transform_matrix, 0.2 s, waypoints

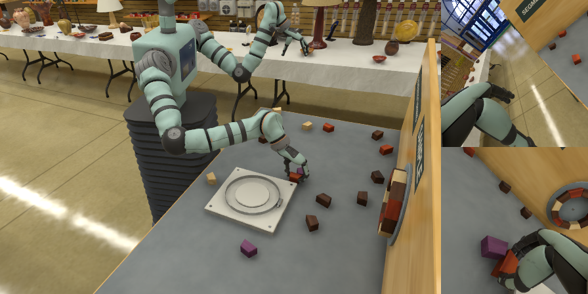R 559 -385 24, 0 -1 -100, 92 -40 0, 30, tips 13 17 104, 18 61 105, 4 59 104. L 520 209 238, 0 0 -100, -100 0 0, 81, tips 13 10 103, 18 -89 104, 3 -90 105. Base. Camera 551 -1176 676, -24 79 -56, 97 24 -8
right matrix: 0.402 0.915 -0.003 0.559 0.915 -0.402 -0.006 -0.385 -0.007 0.000 -1.000 0.024; gripper: 0.030; thumb: 0.013 0.017 0.104; index: 0.018 0.061 0.105; middle: 0.004 0.059 0.104
left matrix: 0.000 -1.000 -0.003 0.520 -1.000 0.000 0.002 0.209 -0.002 0.003 -1.000 0.238; gripper: 0.081; thumb: 0.013 0.010 0.103; index: 0.018 -0.089 0.104; middle: 0.003 -0.090 0.105
base: 0.000 0.000 0.000

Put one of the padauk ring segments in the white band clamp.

right matrix: 0.402 0.915 -0.003 0.560 0.915 -0.402 -0.006 -0.385 -0.007 0.000 -1.000 0.039; gripper: 0.015; thumb: 0.015 0.039 0.098; index: 0.018 0.045 0.101; middle: 0.004 0.052 0.103
left matrix: 0.000 -1.000 -0.003 0.520 -1.000 0.000 0.003 0.209 -0.003 0.003 -1.000 0.238
